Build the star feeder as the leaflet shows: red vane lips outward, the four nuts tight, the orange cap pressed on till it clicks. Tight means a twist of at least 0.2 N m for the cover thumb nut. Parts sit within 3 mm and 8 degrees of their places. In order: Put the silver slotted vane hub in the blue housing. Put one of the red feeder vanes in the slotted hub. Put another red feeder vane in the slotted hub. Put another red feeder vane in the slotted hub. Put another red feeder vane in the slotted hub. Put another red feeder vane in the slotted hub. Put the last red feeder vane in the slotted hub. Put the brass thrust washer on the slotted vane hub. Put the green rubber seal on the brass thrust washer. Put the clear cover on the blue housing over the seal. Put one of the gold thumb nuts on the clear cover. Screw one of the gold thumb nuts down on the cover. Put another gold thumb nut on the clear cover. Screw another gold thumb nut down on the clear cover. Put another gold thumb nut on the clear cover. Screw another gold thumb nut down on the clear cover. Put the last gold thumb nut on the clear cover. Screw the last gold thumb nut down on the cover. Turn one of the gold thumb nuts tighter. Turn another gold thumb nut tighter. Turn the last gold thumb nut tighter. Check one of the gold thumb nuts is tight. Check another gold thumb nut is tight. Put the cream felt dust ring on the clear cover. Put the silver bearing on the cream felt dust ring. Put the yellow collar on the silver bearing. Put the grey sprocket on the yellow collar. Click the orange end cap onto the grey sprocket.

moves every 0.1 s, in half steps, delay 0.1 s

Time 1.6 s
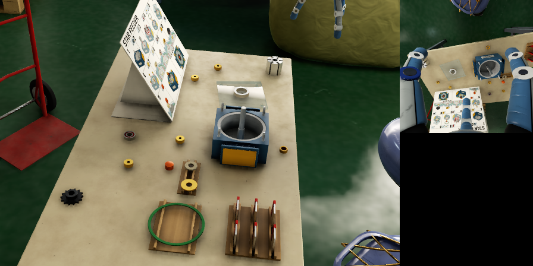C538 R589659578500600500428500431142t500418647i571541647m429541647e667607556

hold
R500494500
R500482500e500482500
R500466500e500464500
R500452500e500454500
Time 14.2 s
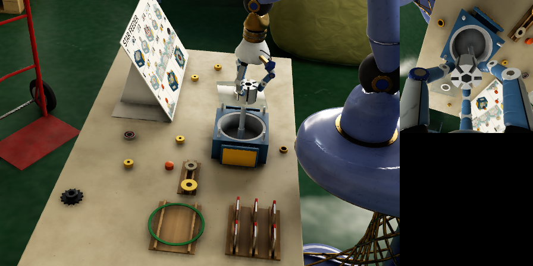C538 R540701555500600501400500510049t500468646i528516646m471517646e597585530

hold
hold
hold
R499498502
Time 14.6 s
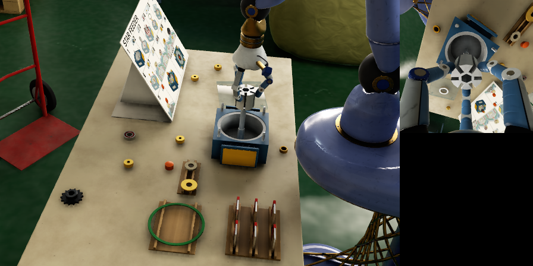C538 R539702552500600500401500511049t500468646i528516646m471517646e595585530

R497502503500504500500
R497504503
R499508502
R500510500
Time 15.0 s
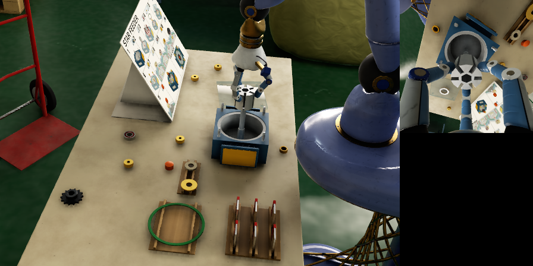C538 R538703552500600500401500513049t500468646i528516646m471517646e595585530

R502510501
R502510501
R500510500
R500510500
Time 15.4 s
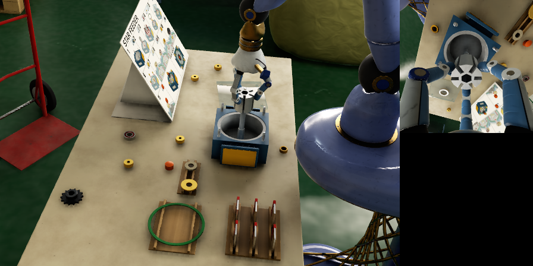C538 R538705553500600500401500513049t500468646i528516646m471517646e593586530

R500508500
hold
Ri470486485m531482483
hold
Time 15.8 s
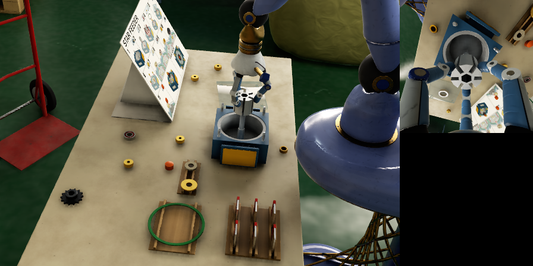C538 R538707553500600500401500513049t500468646i528517646m471517646e591586531

hold
R500520500500502500500
R500540500
R499552502500502497500
R499552502
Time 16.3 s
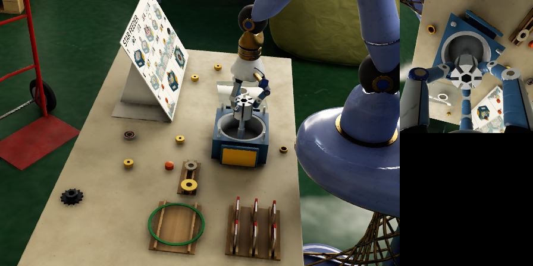C538 R538713553501600500401501514049t500468646i528517646m471517646e588588532

R500554500
R500554500
R497554500
R497552500
